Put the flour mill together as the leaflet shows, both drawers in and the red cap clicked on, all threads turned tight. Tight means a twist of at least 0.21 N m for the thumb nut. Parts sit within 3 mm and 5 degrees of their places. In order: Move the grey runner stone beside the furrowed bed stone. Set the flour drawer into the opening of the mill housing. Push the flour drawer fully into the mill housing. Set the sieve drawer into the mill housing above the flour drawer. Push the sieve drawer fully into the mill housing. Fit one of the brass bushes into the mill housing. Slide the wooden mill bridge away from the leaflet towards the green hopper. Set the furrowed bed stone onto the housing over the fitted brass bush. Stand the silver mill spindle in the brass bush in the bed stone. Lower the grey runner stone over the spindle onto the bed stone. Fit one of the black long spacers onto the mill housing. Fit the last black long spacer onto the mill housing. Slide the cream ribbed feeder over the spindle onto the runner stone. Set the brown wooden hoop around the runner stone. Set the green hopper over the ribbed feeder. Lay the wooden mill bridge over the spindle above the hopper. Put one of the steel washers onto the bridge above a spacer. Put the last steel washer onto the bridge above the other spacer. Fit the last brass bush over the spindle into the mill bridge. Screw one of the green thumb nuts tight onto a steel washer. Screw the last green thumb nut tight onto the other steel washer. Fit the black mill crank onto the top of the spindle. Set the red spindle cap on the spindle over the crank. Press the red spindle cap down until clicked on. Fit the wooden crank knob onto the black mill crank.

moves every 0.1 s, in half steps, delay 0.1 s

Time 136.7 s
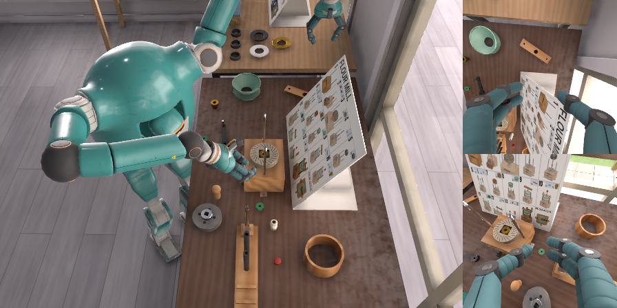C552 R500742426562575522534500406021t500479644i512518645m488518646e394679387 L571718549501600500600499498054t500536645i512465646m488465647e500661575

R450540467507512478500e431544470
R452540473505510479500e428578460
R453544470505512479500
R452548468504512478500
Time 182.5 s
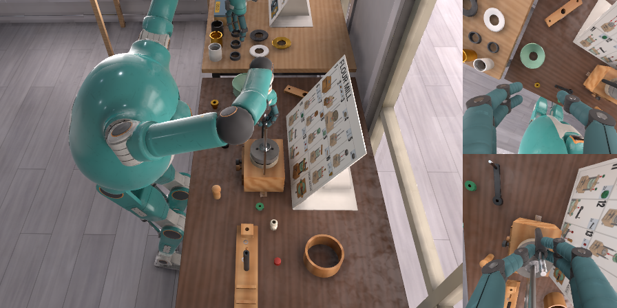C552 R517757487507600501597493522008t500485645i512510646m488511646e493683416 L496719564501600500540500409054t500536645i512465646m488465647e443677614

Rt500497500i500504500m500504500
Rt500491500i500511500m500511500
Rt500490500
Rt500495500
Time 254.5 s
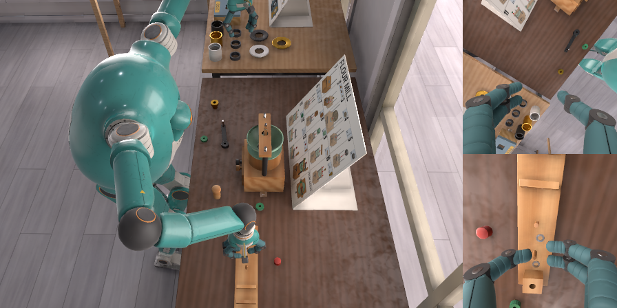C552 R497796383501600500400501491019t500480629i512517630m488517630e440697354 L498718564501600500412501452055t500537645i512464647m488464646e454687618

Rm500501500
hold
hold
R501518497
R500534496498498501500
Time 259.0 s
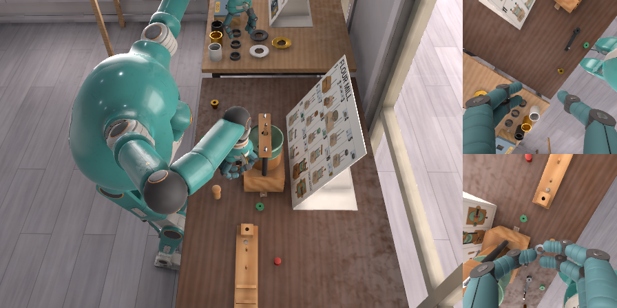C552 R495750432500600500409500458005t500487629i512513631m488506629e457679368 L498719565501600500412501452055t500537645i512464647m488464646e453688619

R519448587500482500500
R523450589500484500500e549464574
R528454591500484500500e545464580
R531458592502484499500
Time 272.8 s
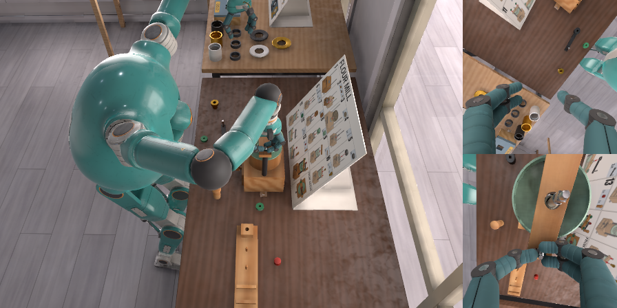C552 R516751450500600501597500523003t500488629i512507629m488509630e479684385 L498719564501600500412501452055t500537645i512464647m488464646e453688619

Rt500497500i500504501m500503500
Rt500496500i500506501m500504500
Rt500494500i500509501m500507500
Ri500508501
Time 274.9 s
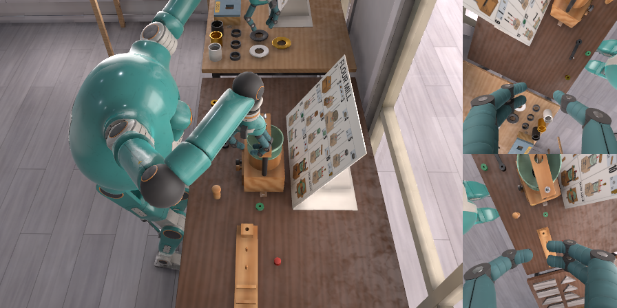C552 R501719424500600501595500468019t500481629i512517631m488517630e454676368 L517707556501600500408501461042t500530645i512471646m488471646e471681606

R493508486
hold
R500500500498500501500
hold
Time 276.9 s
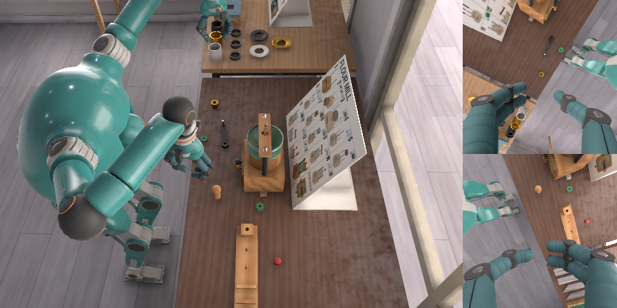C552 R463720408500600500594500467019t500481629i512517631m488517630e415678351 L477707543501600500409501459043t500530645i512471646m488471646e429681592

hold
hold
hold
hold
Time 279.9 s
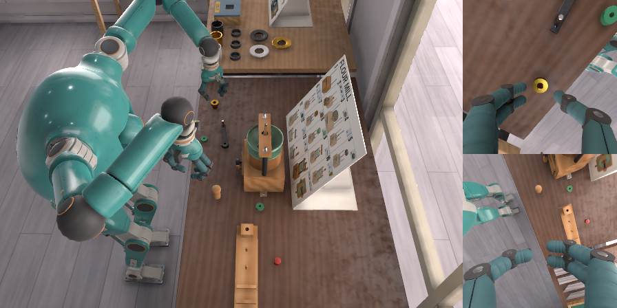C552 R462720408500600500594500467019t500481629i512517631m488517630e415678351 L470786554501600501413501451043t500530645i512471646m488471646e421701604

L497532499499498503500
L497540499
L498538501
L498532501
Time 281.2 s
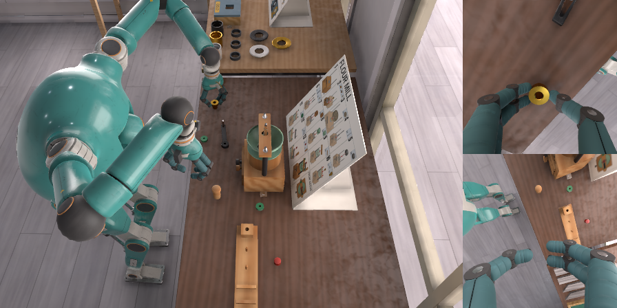C552 R462720408500600500594500467019t500481629i512517631m488517630e415678351 L470797554500600500413500450025t500522646i512480646m488479647e424706604

Lt500481492i500513495m500514495
Lt500477489i500518493m500519493
Lt500479490i500516494
Lt500479491i500517494m500519493
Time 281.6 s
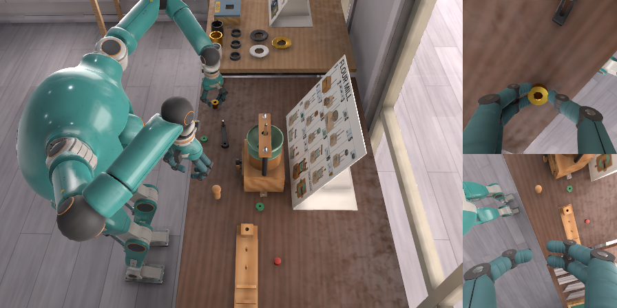C552 R462720408500600500594500467019t500481629i512517631m488517630e415678351 L470797554500600500413500450022t500519644i512481645m488479646e424706604

hold
Lm500520493
L500496500
L503482496
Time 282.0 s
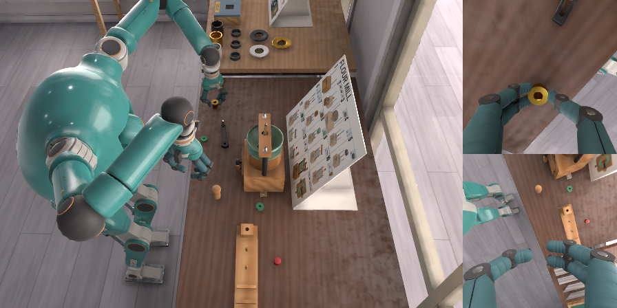C552 R462720408500600500594500467019t500481629i512517631m488517630e415678351 L470797554500600500413500450021t500518644i512481645m488480646e424706604

L506462490t500480491m500518493
L513442473
L524428454t500480492i500515495m500518494
L534426438500502500500
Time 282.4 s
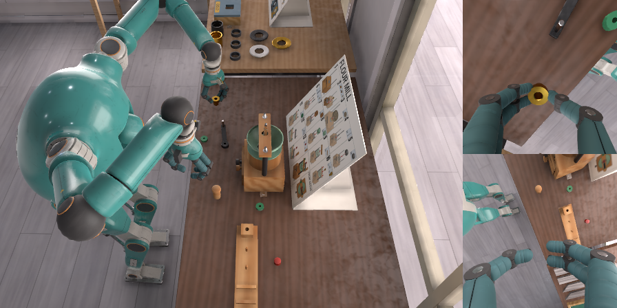C552 R462720408500600500594500467019t500481629i512517631m488517630e415678351 L472789552500600500413500450021t500519644i512481645m488480646e424703603

L540428428
L541430426501502502500e560480454
L543432425t500482492m500517494
L542434423i500514495m500516494
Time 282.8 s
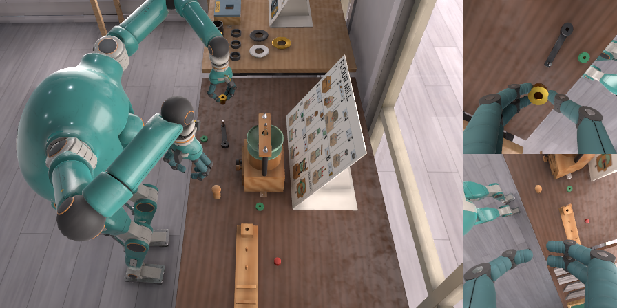C552 R462720408500600500594500467019t500481629i512517631m488517630e415678351 L481771535500600500413500451021t500519645i512481646m488480646e435700595

L542436423498502501500t500483493
L543434425
L542434423
L543436422
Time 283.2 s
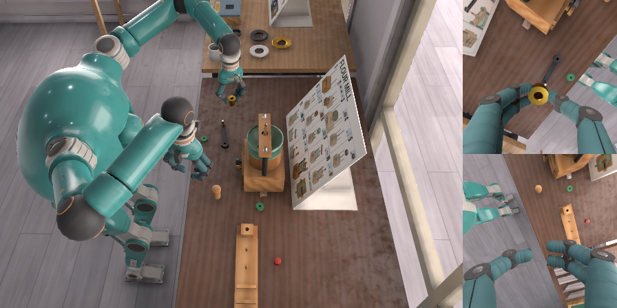C552 R462720408500600500594500467019t500481629i512517631m488517630e415677351 L490757518499600500412499452021t500519645i512481646m488480646e447697582

L542438423502502499500e541472421
L543436422e534470418
L544436419499502498500e530472413
L544438419i500513495
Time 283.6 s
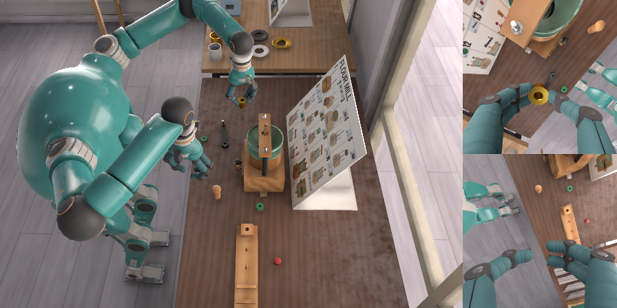C552 R462720408500600500594500467019t500481629i512517631m488517630e415678351 L499743501499600500412500453021t500519645i512481646m488480646e457692565

L544446419
L547446416499502498500
L547448416
L543460422
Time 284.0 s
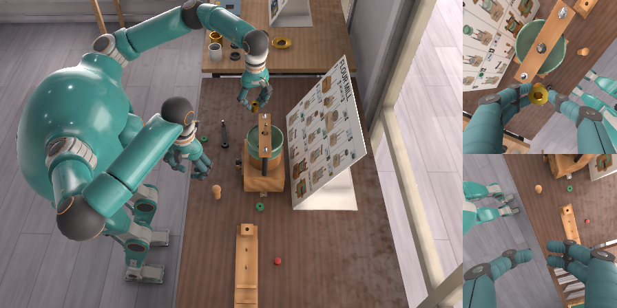C552 R462720408500600500594500467019t500481629i512517631m488517630e415677351 L509731483499600499411499454021t500519645i512481646m488480646e462687543

L539476431
L529492452501500497500
L518502469
L509504487
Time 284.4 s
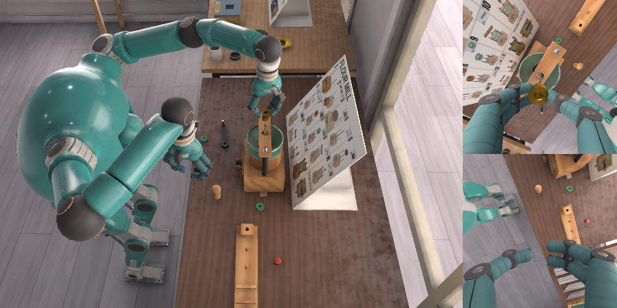C552 R462720408500600500594500467019t500481629i512517631m488517630e415677351 L516727469499600500411499454021t500519645i512481646m488480646e461687518

hold
L503500501
hold
hold
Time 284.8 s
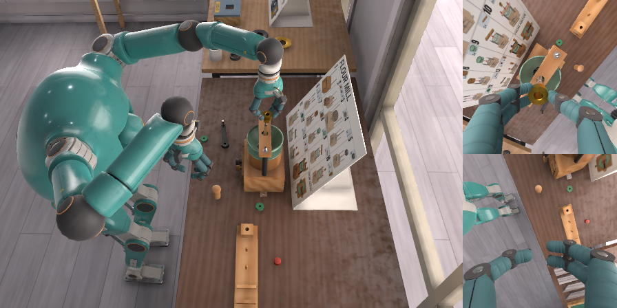C552 R462720408500600500594500467019t500481629i512517631m488517630e415677351 L517727468500600500411500454021t500519645i512481646m488480646e461687515

hold
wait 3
L503498501
hold
L500500500
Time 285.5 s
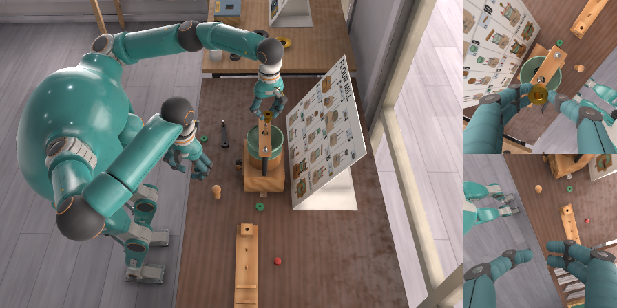C552 R462720408500600500594500467019t500481629i512517631m488517630e415677351 L517727468500600500411500454021t500519645i512481646m488480646e461688514

hold
L496504500502500499500
L490510498504498498500
L487514497504498498500
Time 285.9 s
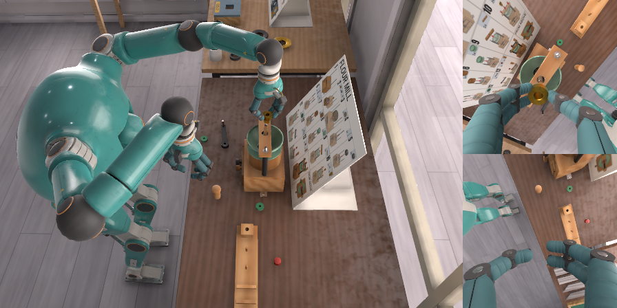C552 R462720408500600500594500467019t500481629i512517631m488517630e415677351 L516728468501600501411501454021t500519645i512481646m488480646e461688515

L493516499
L498520501
L500526500501500502500
L500528500
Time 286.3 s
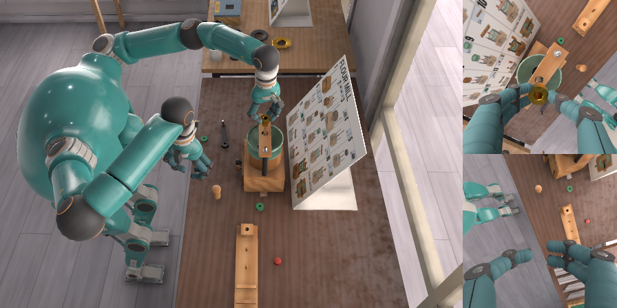C552 R462720408500600500594500467019t500481629i512517631m488517630e415677351 L515732468501600502412502453021t500519645i512481646m488480646e462689518

L499524498
L498516501
L498512501
L500510500
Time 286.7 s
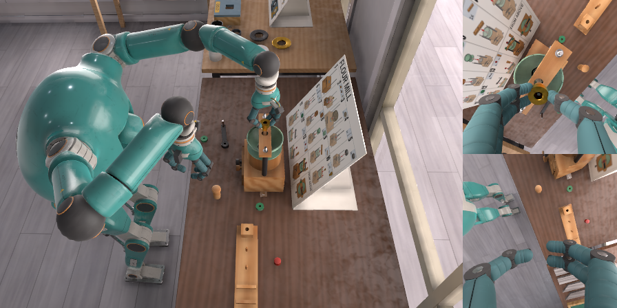C552 R462720408500600500594500467019t500481629i512517631m488517630e415677351 L515737468501600502412502453021t500519645i512481646m488480646e463691519

hold
hold
hold
L498512501
L498522501
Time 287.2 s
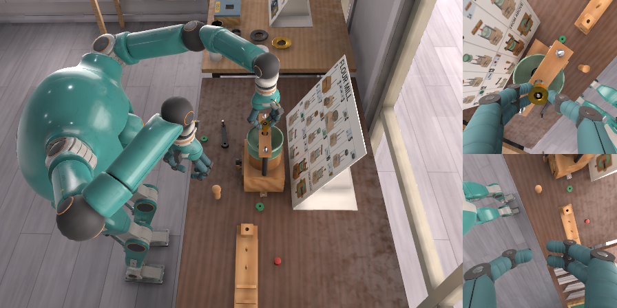C552 R462720408500600500594500467019t500481629i512517631m488517630e415677351 L515738468501600502412502453021t500519645i512481646m488480646e463691520

L500522500
L500516500
L500514500
L500512500
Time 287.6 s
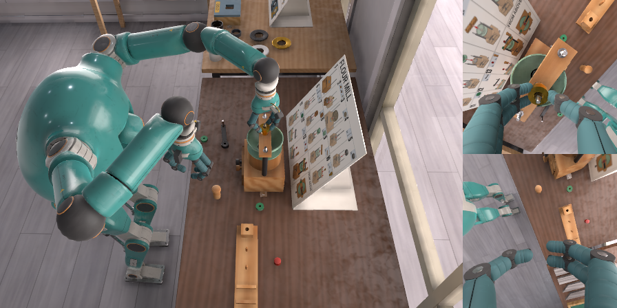C552 R462720408500600500594500467019t500481629i512517631m488517630e415677351 L515742468501600502412502453021t500519645i512481646m488480646e464694521

hold
hold
hold
hold
hold
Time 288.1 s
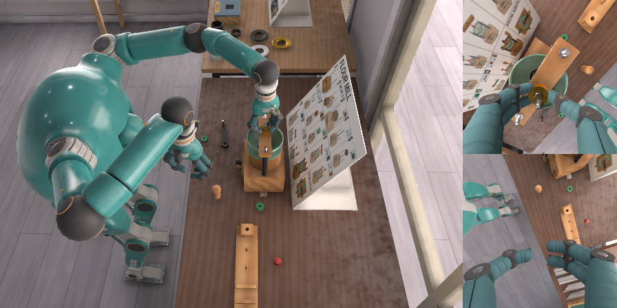C552 R462720408500600500594500467019t500481629i512517631m488517630e415677351 L515744468501600502412502453021t500519645i512481646m488480646e464694521

hold
L497498499t500484494i500513496
hold
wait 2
L498504501
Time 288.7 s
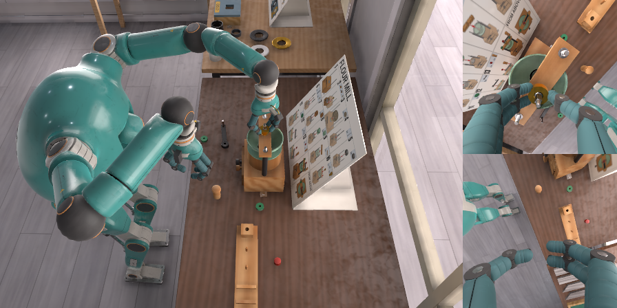C552 R462720408500600500594500467019t500481629i512517631m488517630e415677351 L515744468501600502412502453022t500519645i512481646m488480646e464694521

L498510501t500484494i500512496
L498512501
L499510498
Lt500485494
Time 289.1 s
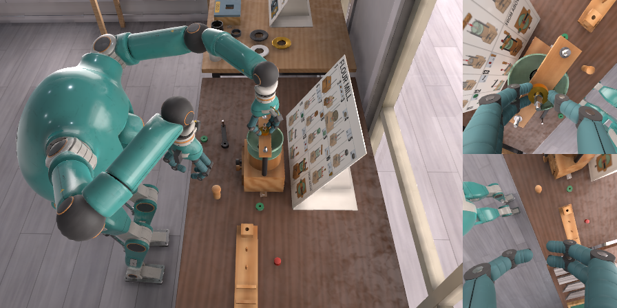C552 R462720408500600500594500467019t500481629i512517631m488517630e415677351 L515746468501600502412502453022t500519645i512481646m488480646e464695522

L497502499
L498500501
hold
Lt500488496i500509497m500512496
Lt500496499i500503499m500504499
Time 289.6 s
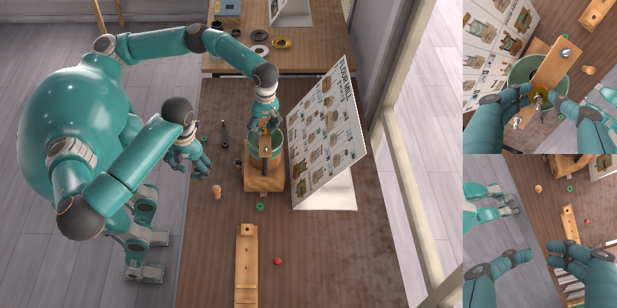C552 R462720408500600500594500467019t500481629i512517631m488517630e415677351 L515746468501600502412502453022t500519645i512481646m488480646e464695522

Lt500501500i500499500m500499500
Lt500502500i500498500m500498500
Lt500503500i500497500m500497500
Lt500504500i500496500m500496500
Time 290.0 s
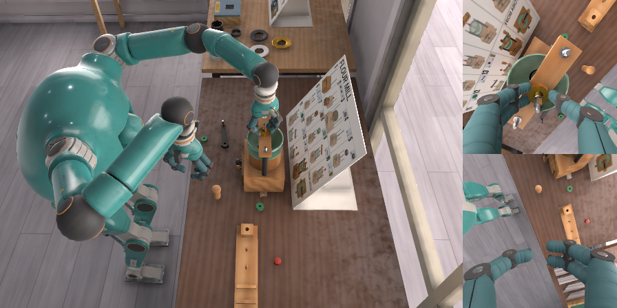C552 R462720408500600500594500467019t500481629i512517631m488517630e415677351 L515746468501600502412502453026t500522645i512479646m488478646e464695522

Lt500508500i500492500m500492500
Li500491500m500492500
Lt500505500i500494500m500493500
Li500499500m500497500
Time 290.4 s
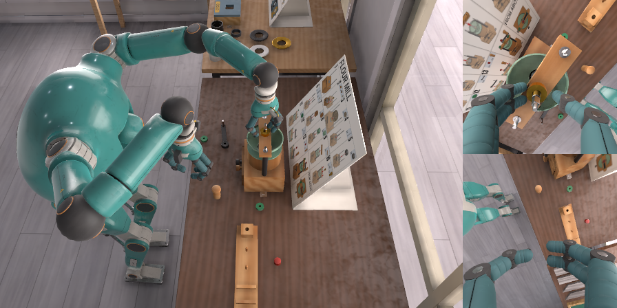C552 R462720408500600500594500467019t500481629i512517631m488517630e415677351 L515746468501600502412502453042t500529645i512470646m488471646e464695522

Lm500500501
Lm500501500
hold
L500502500
Lm500501500
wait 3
L500502500
Lm500501500
hold
hold
L499480498
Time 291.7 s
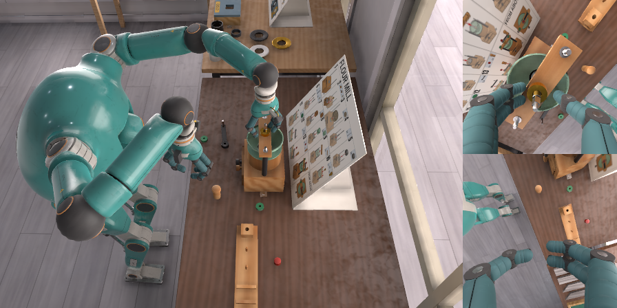C552 R462720408500600500594500467019t500481629i512517631m488517630e415677351 L515746468501600502412502453043t500530645i512470646m488470646e464695522

L499456498t500497500i500503500m500504500
L496428502500496500500i500502500m500502500
L488422508500490500500t500490498i500507499m500507499
L467448523500468500500t500498500i500501500m500501500
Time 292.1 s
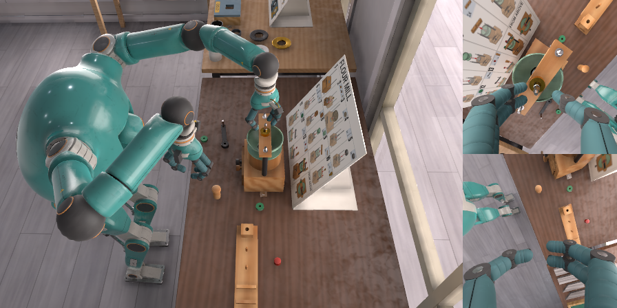C552 R462720408500600500594500467019t500481629i512517631m488517630e415677351 L514735468501600502413502451038t500527645i512472646m488473646e463691520

L447488538500446500500t500493498i500506499m500507499
L447518542500434500500t500504501i500499501m500499501e498484584
L452532538499430503500
L457540531499428503500
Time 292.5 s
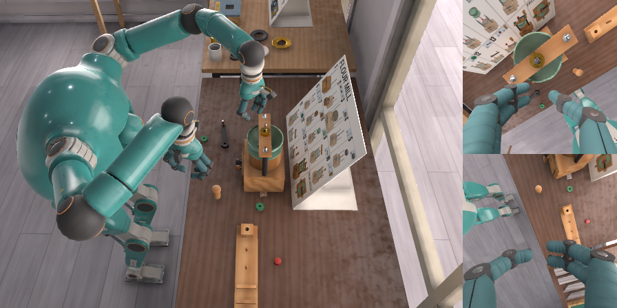C552 R462720408500600500594500467019t500481629i512517631m488517630e415677351 L504734476501600503439503421031t500524645i512476646m488476646e462686534

L463540528501426502500
L464540527501426502500
L464540527498426501500
L466540526500426500500
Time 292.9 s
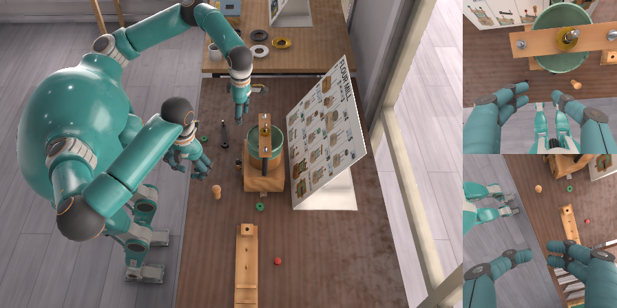C552 R462720408500600501594500467019t500481629i512517631m488517630e415678351 L496742482500600502489502401036t500527645i512474647m488474647e461686545

L468540525500426500500e490496534
L468542525501428502500e489496532
L466542526501428502500e489498532
L468542525500428500500e490500530
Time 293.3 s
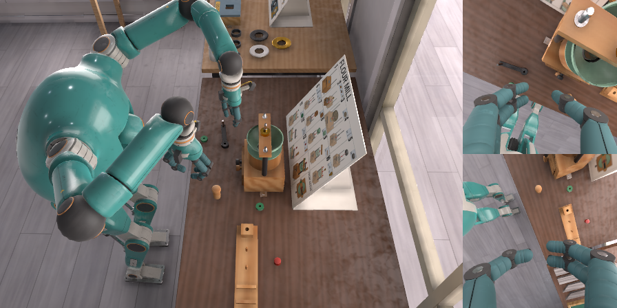C552 R462720408500600501594500467019t500481629i512517631m488517630e415678351 L489751487500600502542502409036t500527645i512474647m488474647e459686554

L467542523500428500500e490500530
L467542523500426500500e489500528
L468542525500428500500e490500525
L470540524500428500500
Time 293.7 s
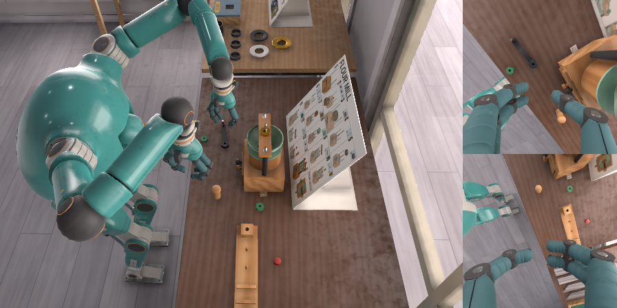C552 R462720408500600501594500467019t500481629i512517631m488517630e415678351 L482760493500600501583501445036t500527645i512474647m488474647e456686560

L470544524500428500500
L469542523500428500500
L467542523501426502500
L466542526501426502500
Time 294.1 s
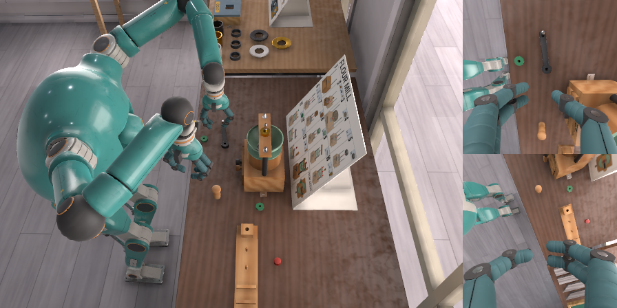C552 R462720408500600501594500467019t500481629i512517631m488517630e415678351 L475770498500600501600500496036t500527645i512474647m488474647e455686565

L464546527500428500500
L461550529500430500500e493504517
L457552531500432500500e493506517
L461550529502442499500
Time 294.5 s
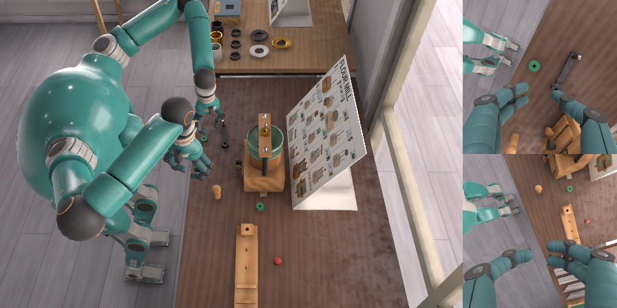C552 R462720408500600500594500467019t500481629i512517631m488517630e415678351 L467781504500600501588500548036t500527645i512474647m488474647e453688569

L466546526501454502500
L474536520501474502500
L484526513500490500500
L492514506500496500500
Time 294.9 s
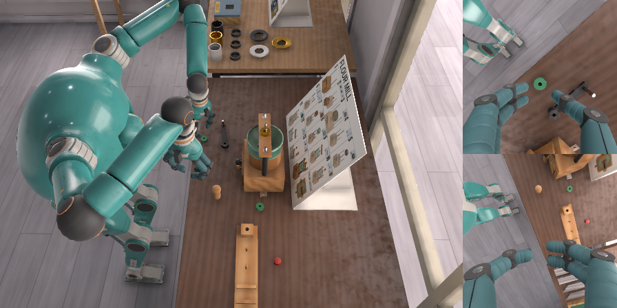C552 R462720408500600500594500467019t500481629i512517631m488517630e415678351 L461789509500600501572499570036t500527645i512474647m488474647e453692572

L496504502
hold
hold
L508516498
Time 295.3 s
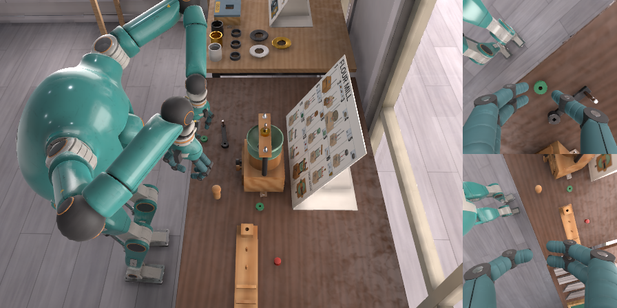C552 R462720408500600500594500467019t500481629i512517631m488517630e415678351 L459791510500600501571499571036t500527645i512474647m488474647e453693573

L513532498500502500500
L508538498
L504538498
L502532499
